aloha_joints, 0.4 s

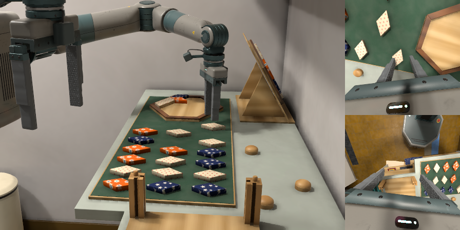R joints 120 46 -91 118 -62 98 -107, 475 -217 263, 0 0 -100, 0 100 0, 128. L joints 105 64 -109 99 -84 84 -111, 579 460 55, -1 0 -100, -60 80 1, 52. Torso joints 590. Base. Camera 940 -812 500, -35 88 -32, 93 37 0
[1.839, 1.124, -1.911, 1.722, -1.473, 1.465, -1.929, 0.40, 2.090, 0.808, -1.597, 2.059, -1.088, 1.707, -1.862, 1.00, 0.590, 0.000, 0.000, 0.000]

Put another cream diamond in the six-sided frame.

[1.825, 1.085, -1.903, 1.699, -1.465, 1.449, -1.875, 0.40, 2.090, 0.809, -1.596, 2.060, -1.087, 1.707, -1.862, 1.00, 0.590, 0.000, 0.000, 0.000]
